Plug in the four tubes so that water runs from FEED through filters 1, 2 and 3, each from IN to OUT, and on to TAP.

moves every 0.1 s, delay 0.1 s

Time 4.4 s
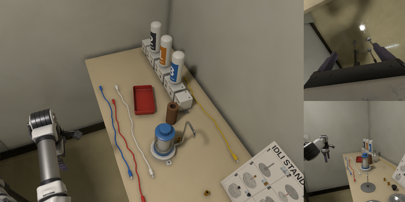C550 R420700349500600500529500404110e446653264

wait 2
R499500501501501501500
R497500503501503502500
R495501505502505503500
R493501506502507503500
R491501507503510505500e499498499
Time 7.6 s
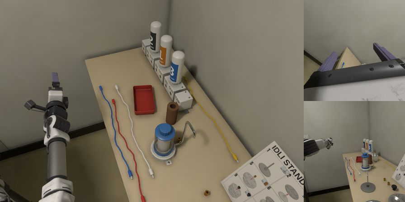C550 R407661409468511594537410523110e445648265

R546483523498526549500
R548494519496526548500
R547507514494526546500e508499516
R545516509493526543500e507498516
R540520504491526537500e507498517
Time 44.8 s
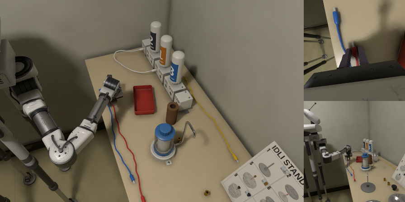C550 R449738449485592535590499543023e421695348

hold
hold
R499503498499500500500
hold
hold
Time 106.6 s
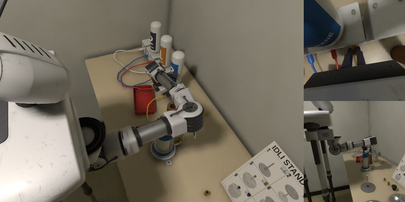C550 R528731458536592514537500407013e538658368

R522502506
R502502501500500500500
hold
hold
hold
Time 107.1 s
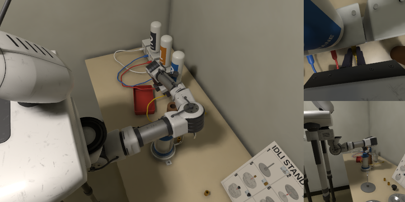C550 R528731458535593514537500407013e539659368

R502502500
hold
R501502500
R500502499
R498502499
R497502499
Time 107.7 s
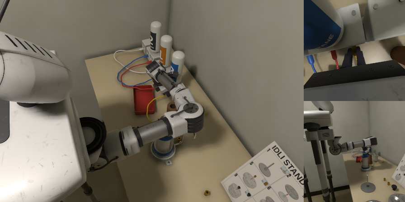C550 R528731458536592514537500407013e539659368

hold
hold
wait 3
R498502499499500501517
R499502499e499497502
hold
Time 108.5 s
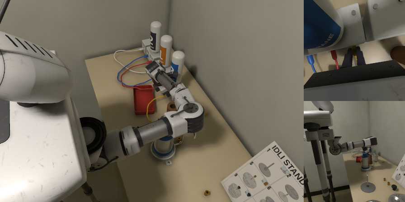C550 R528731458536592514537500407013e538659368

hold
hold
R499499500
R497496499
R496491498
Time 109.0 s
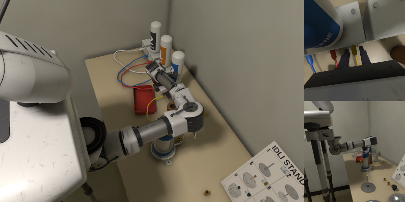C550 R528731458536592514537499407030e538658368

R495482496
R496474493
R503466487500499500500e503481483
R512463482500497500500e505479473
R526466476500495501500e506480463
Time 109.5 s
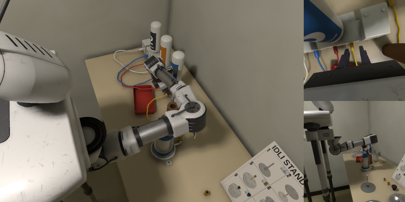C550 R527719454536592514538500408030e539653365

R539474472499493502500e507487455
R550484470498492503500e507496452
R555491471498490504500e505502456
R557497473498490504500
R557502474498490504500
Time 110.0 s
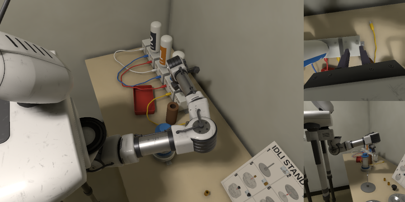C550 R550709440529594517551500414030e542648343

R553513479497492504500
R548523484497494504500e503518492
R539530491498496503500e502516499
R530531495498498502500
R518524498
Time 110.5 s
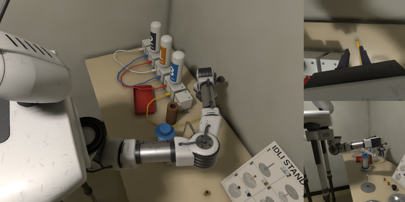C550 R574718431521596516560501420030e544655334

R510514500
R504506500500500500500
hold
hold
hold
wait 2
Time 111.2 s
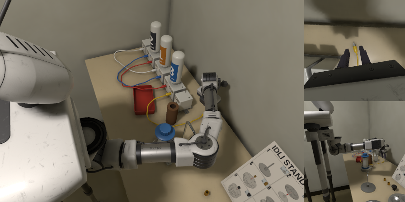C550 R578724431520597515561500420030e544660336

hold
R499499500
hold
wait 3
Re499485503
Re497470505
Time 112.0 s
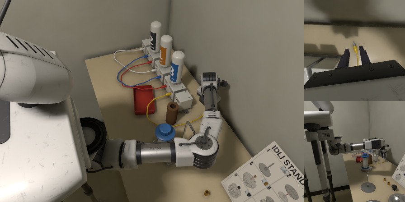C550 R578723431520597515561500420030e544659336

Re495463507
R500500499e493463509
Re491463510
Re490465513
R501499500e490469514
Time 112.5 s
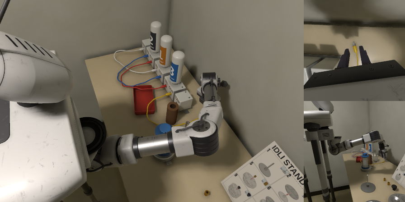C550 R578724431520597515561500420030e541642339

Re492479510
hold
hold
hold
R499504499500499500500
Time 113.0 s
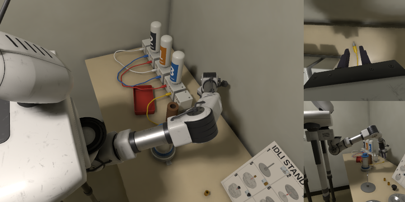C550 R578723431520597515561500421030e538634343

R497509498500498500500e504509495
R495517498500497500500e506516493
R494523498500497500500e506518495
R494527498
R496527498500498500500
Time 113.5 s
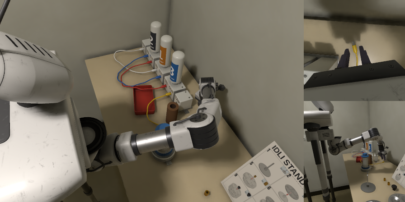C550 R576731430519597516564500423030e540639342

R498523499
R500516500
R500509500
R500504500
hold
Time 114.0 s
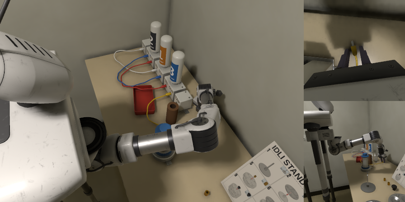C550 R575739430519597517565500424030e542645342

R499503500500500500500
R499503500500500500470
hold
hold
hold
hold
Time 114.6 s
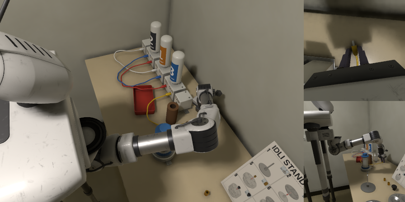C550 R575739431519597518565501424016e542645342

hold
hold
hold
R501499498
R501493498e498492501
R499481499499501499500
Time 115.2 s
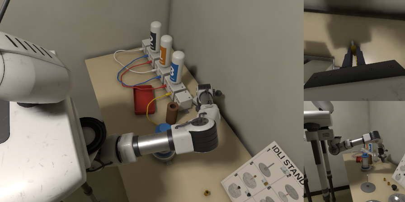C550 R575739430519597517565500424013e542645342

R495467500e497487494
R491454499498502499500e497488487
R489445498498503499500e497490484
R487439498497504498500e498494485
R486437497497504498500e500500488
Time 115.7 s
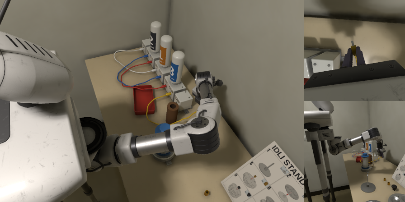C550 R571718429522597514562497422013e540638337

R485438497497504498500e499497493
R482442499497504498500e498495499
R475454503496503498500e498494507
R467470507496503498500e500499514
R457490513495503497500e502505523
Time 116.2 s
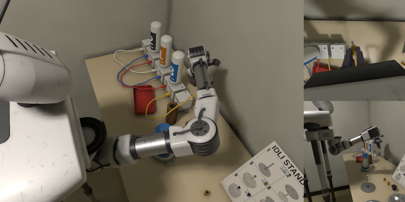C550 R561690429527596507557490418013e540636335

R448505517495503497500e500502531
R443515520495503497500e496497538
R442519520495503497500e494497541
R446523517495503497500e493501542
R454528513495504497500e493505540
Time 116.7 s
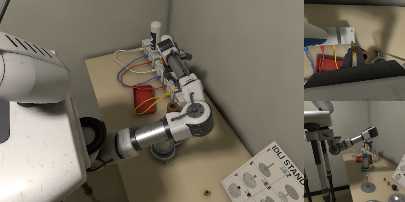C550 R534694437532595497551480417013e538636350

R468539505495505498500e496512531
R481548498496506498500e500519522
R493554492497507498500e501517514
R501555489497507499500e502517509
R507548491498506499500e503518505
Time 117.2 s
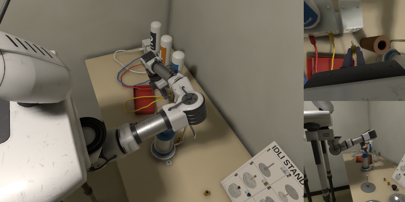C550 R522717437536592486541471414013e536642365

R512537496499504500500e503519504
R514522501499502500500
R514510503
R509503503
R505501502
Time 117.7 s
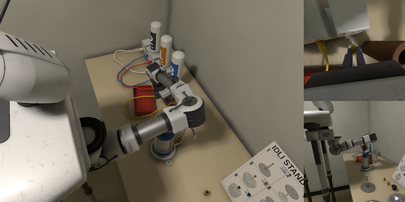C550 R528731437535592482537469412013e537649367

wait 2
R500500500
hold
R501500500500501500500
R503500501501501499500
R504501502
R505501502500500499500
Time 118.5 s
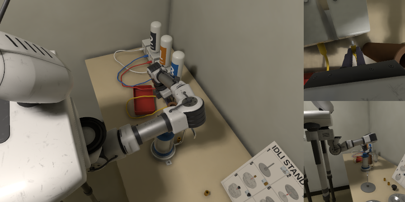C550 R529731437535592482536469412013e538650367

R506500503
R506500503
R505500502
R505500502
R506499502
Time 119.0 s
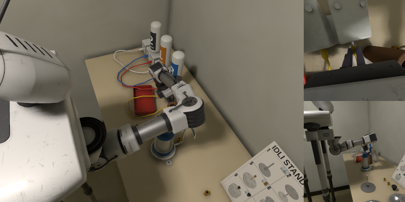C550 R532731438536592482536469412013e537650368

R506500502501500499500
R508500503
R509500503501500498500
R510500503
R511500503501500497500
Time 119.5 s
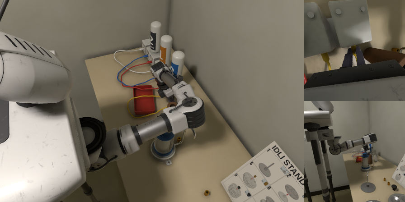C550 R534731439536592482536469412013e538651368

R513500503e499496501
R515501504502500496500
R517501504
R518501504
R518501504
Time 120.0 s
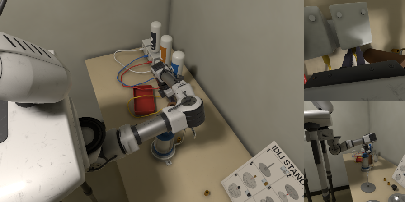C550 R535731439537591483535469412013e537650368

R521501504
R502502501500500500500
hold
hold
R503502500
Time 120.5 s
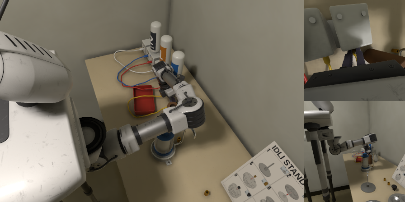C550 R535731440535592482536469412013e538651368

hold
hold
R502502500
R501502500
R499502499
hold
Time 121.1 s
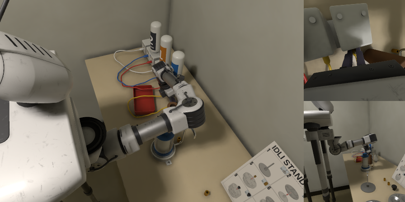C550 R535731440535592482536469412013e538651368

hold
hold
R500502499500500501517
R500502500
hold
hold
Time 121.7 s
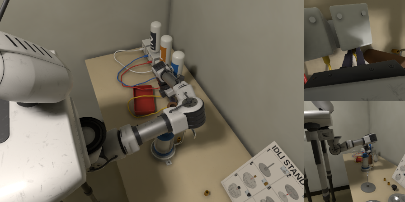C550 R535731440535592482536469412015e538651367

hold
hold
R497496500
R494492500e498492502
R490483503
R485475506502500500500
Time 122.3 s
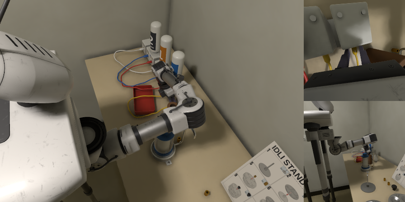C550 R534730439535592482536469412030e537650368

R477468510505500502500
R470464514508500503500e496483499
R463461519512500505500e496483499
R458461522514500506500e496486500
R460464521513500505500e496489502
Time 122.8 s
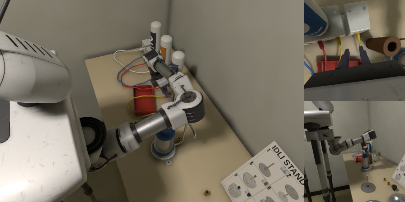C550 R521714445531595493537481409030e536643368

R464469519511500504500e495491505
R473477515508500503500e495492506
R483485510505500503500
R492494504
R497499501
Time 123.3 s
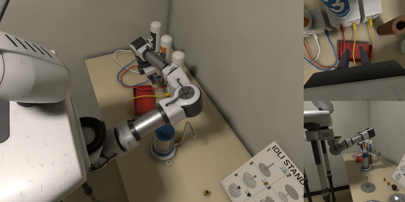C550 R505699454525596509538499407030e533638370

hold
R500500500
hold
hold
hold
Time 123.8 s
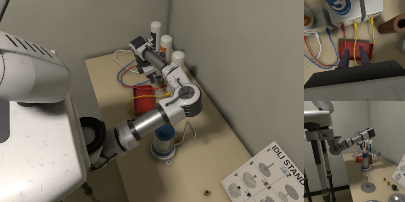C550 R504699454524597510538500407030e533638370

hold
hold
hold
hold
hold
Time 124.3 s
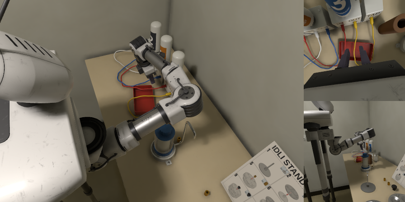C550 R504699454524597510538500407030e533638370

done
